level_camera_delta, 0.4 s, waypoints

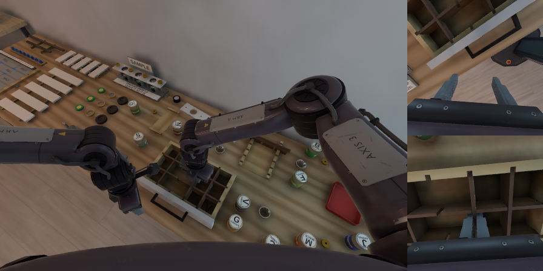R -24 706 289, 0 100 0, 87 0 -50, 5. L -208 615 180, 0 100 0, 39 0 -92, 66. Base. Head 0 55. Camera 747, 0 82 57, 100 0 0

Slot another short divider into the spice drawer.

R500500500500500500511 L500500500 B500500500 E500499
